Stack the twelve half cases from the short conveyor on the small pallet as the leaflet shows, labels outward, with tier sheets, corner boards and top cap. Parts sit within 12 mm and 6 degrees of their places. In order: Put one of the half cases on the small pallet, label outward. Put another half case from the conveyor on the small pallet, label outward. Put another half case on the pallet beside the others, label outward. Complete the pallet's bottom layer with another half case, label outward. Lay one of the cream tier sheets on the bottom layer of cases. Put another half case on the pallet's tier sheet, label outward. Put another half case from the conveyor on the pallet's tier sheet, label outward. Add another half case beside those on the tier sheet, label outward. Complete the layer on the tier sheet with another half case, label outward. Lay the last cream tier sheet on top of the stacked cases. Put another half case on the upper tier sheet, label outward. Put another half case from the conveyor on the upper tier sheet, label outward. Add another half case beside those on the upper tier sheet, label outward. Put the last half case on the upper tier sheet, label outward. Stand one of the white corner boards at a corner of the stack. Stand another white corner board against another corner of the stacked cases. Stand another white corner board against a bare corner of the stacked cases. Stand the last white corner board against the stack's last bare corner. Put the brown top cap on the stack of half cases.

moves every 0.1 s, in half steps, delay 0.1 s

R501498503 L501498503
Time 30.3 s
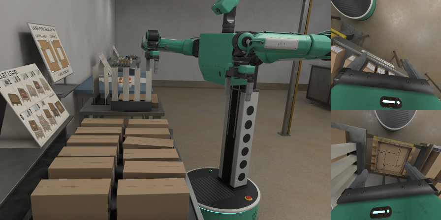C515 R478556668501600501546500411110e466513760 L572559511501600500546500411110e664505523

R501494503 L501492503
R501480503e499482497 L501480503e497488497
R501464503e500464500 L501462503e499468497
R501450503e500452500 L503450503e496456499
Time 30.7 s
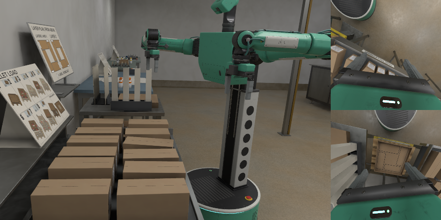C515 R478554668501600501546500411110e466512760 L572556511501600500546500411110e664504523

R501450503e499458497 L503448503e497466497
R501452503e499460497 L501450503e497468497
R501458503e499460497 L499456502e497466497
R501458503e500458500 L501460503e497464497
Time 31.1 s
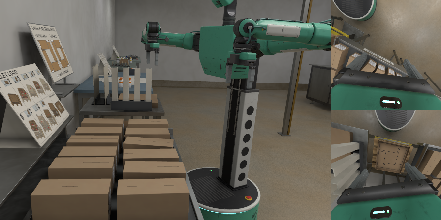C515 R478543668501600501546500411110e466502760 L572546511501600500546500411110e664495523

R501464503e500460500 L501462503e499462497
R501478503e500474500 L503478503e496470499
Le494488498
hold
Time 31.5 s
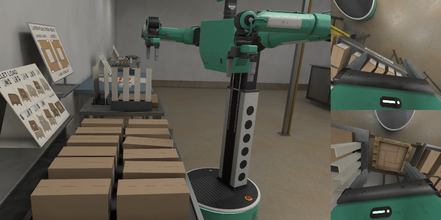C515 R478538669501600501546500411110e466494760 L572540511501600500546500411110e664486523

hold
hold
hold
B503496496
L501496503 B511486485
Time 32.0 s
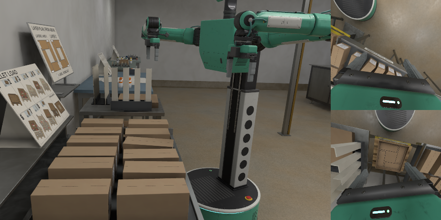C515 R478538668501600501546500411110e466494760 L572540511501600500546500411110e664486523

B521473472
B528464463
B530460459
B528462461
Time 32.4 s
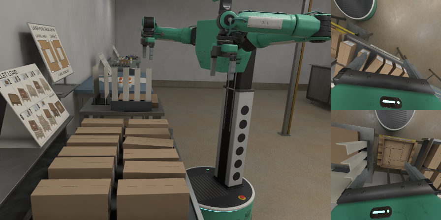C515 R467537682501600501540501408110e462494775 L550540518500600500540500408110e641487524

B521472471
B511485483
L516500491
hold
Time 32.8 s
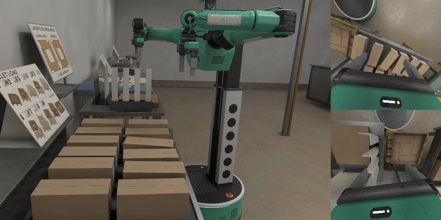C515 R453538703502600500531499405110e457494794 L521539532502600500532499405110e616485529

hold
hold
hold
hold
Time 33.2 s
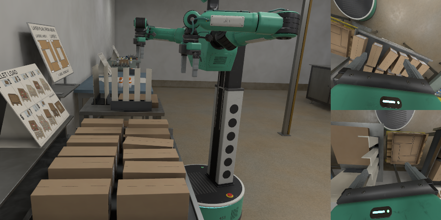C515 R456537701501600501531501405110e458494793 L523540530501600500532500405110e615486529

hold
hold
hold
hold
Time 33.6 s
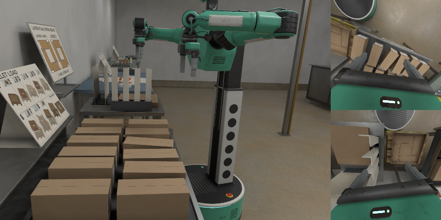C515 R455537701501600501531500405110e458494794 L523540531501600500532500405110e615485529

L494508504
L489522506500502500489
L477544508500506500500
L468564511500508500500
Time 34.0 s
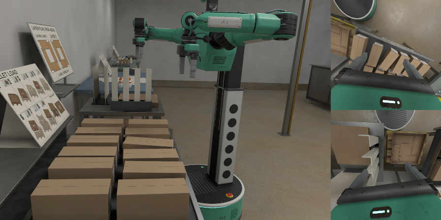C515 R455538701501600501531500405110e458494793 L521542531501600500531500405099e614488528

L455586515499510502500
L447598515499510502500
L442604516499512502500
L441608518499512502500
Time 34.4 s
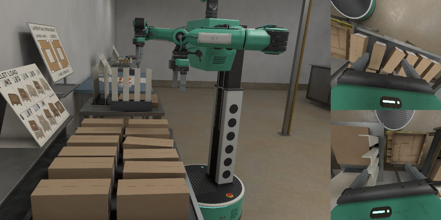C515 R455537701501600501531500405110e458494793 L511563534501600500524500403099e602510525

L443608518499512502500
L446602517497512501500
L451590515497510501500
L459572512499508502500
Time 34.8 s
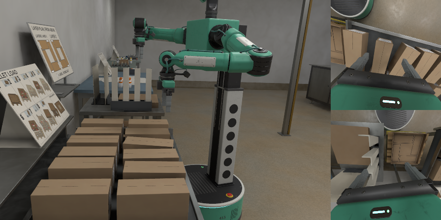C515 R455537701501600501531500405110e458494793 L500583536500600500516500401099e592526526

L471552508500506500500
L483532504
L494514504499502502500
hold
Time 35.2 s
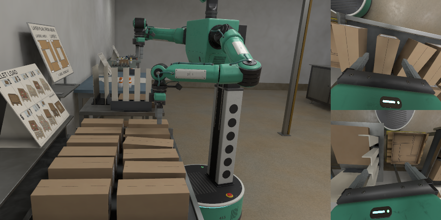C515 R455538701501600501531500405110e458494793 L493596538501600500512500401099e585535529

hold
L502498501
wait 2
L501496503
hold
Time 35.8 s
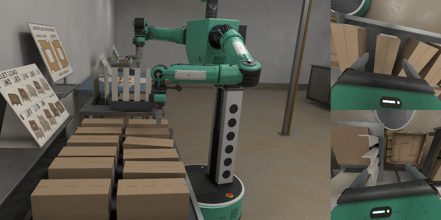C515 R455538701501600501531500405110e458494793 L493596538500600500511500401099e586535529

hold
hold
L491502501
L477506499
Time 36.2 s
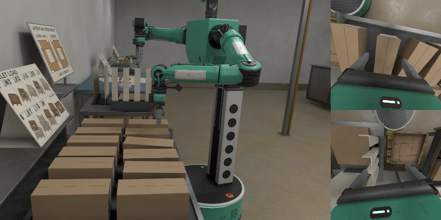C515 R455537701501600501531500405110e458494793 L492596538500600500511500401099e585536529

L459518495499498497500
L452528492
L461544495
L475554497
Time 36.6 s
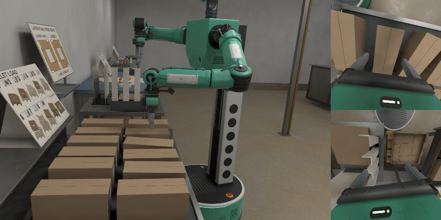C515 R455538701501600501531500405110e458494793 L484601537501600500512500401099e578541532

L490558498
L499554502
L501542503
L501524503
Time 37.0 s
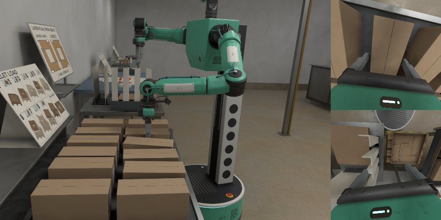C515 R455537701501600501531500405110e458494793 L482614537501600500512500401099e574546535

L502510501
L502502501
hold
L502496501500500500467
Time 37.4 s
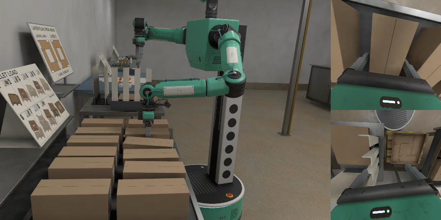C515 R455538701501600501531500405110e458494794 L482616537501600500512499401099e574548536

hold
hold
hold
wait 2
R507498492494502493460 L501484503
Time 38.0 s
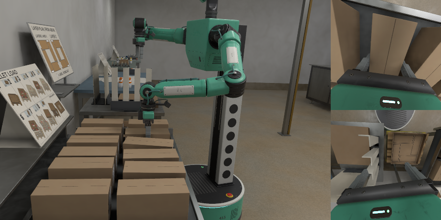C515 R455538701501600501531500405110e458494793 L482616536501600500512499401080e574548536

R514496480486506486460 L501466503
R522490466477512478460 L500434500
R529482453469518470460 L501404503e498464482
R528474445463522464463 L500388511e495462481
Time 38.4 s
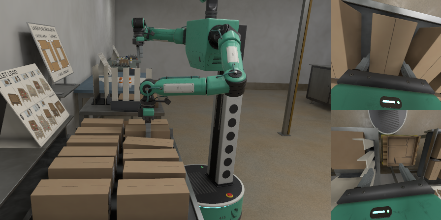C515 R457537697510599491526489404070e458496794 L482610536502600500512500401081e574546534

R524464440461524463500 L499388523e491468486
R515456441461528463500 L495408550
R506448442461530463500 L492432574
R496440445461532463500 L489462603
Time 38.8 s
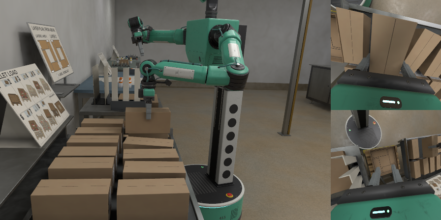C515 R462530684531588462502460408033e459500795 L481589541501600500512499401081e573539531

R488434450463532464500 L487484620
R477430454463534464500 L486496632
R468428457463536464500e507516509 L485498636
R456426463465536464500 L485498636e432526531
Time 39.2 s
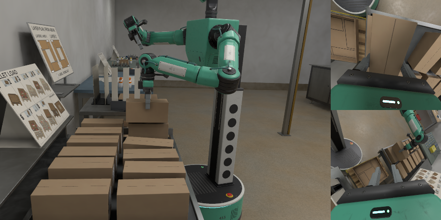C515 R459517672538564433468441426033e460505797 L478586565501600499512499401081e565545536

R447424471466538465500 L485498636e426512529
R438426478468540466500 L486498634500502500500e419502530
R430428485468540466500 L488500633e416498533
R421430493468540466500 L489506625e418500539
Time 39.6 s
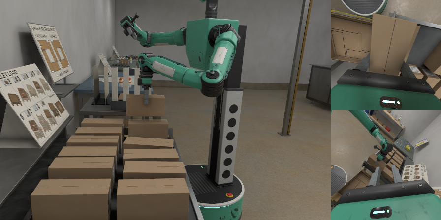C515 R447501665529536412436439454033e461507798 L475587593501600499512499401081e549549542

R416434499470540467500 L489514610502502501500e432516546
R411438508473540466500 L492528585e456528547
R407442517473542466500 L495544561e476530540
R402448526473544466500 L500562532e496530526
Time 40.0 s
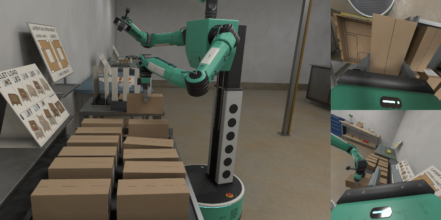C515 R426486665504509401411455492033e463508801 L472592618501600499511499401081e535554554

R399456533473544466500 L502574512e510528517
R398462541475544464500 L502582501e516526513
R397470549477544465500 L503582499e517524511
R400478557477542465500 L503572497e513522510
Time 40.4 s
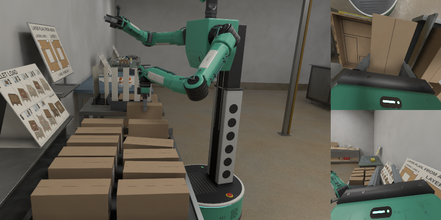C515 R406479672477495403405478524033e465504803 L471607621501600499511499401081e537558556

R404486563477542465500 L503558497e509518510
R408494569479542466500 L503540497e505512509
R412500575481542467500e519402507 L503522499e502506505
R415510585482542463500e519410501 L503508499
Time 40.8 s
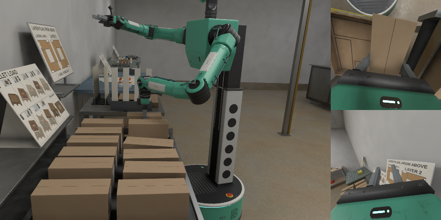C515 R385476685447490416415508553033e468489807 L472621621501600499511499401081e539562558

R417520590481544460500e516416493 L503500499
R424528595481544460500e515422489
R431536599483544461500e512432485
R440542603483544461500e509452488
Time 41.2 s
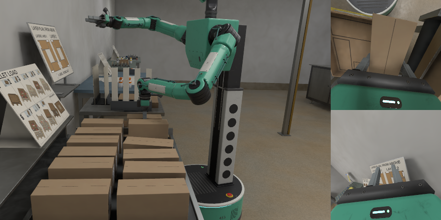C515 R367480704422498437441537572033e473472808 L472623621501600499511499401081e540563558

R450548605484544459500e509468495
R462556601485542457500e505484498
R471560600485540457500e503494499
R483564598485540457500e502506505
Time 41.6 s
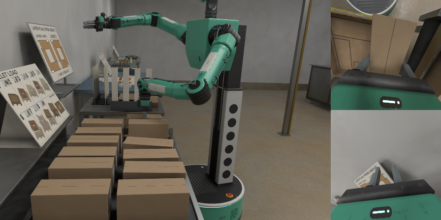C515 R355490726408516464479558578033e475466808 L472623621501600499511499401081e540563558

R494564597485540457500e499520508
R506568593485538455500e497534512
R517570588486538454500e497544514
R527568584486538454500e497538512
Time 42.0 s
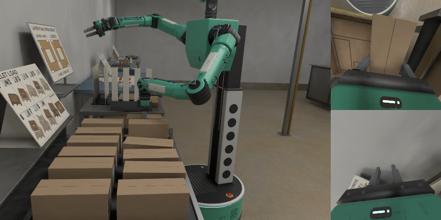C515 R353505747410543487522567571033e477471811 L472623621501600499511499401081e540563558

R536568579486536454500
R547566570486534454500
R557562568485534451500
R566556561485532451500
